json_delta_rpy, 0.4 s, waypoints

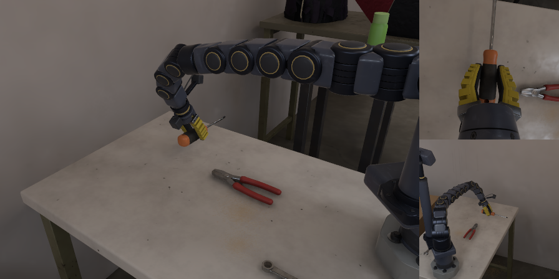R 438 361 65, 32 -35 -88, -71 -71 3, 27. Camera -398 450 526, 86 -13 -50, -16 -99 -1

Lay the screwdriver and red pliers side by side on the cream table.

{"arm": {"position": {"x": -76.9, "y": -14.2, "z": 23.8}, "rotation": {"roll": 0.2, "pitch": 0.1, "yaw": 26.8}, "grip": 0.06}}
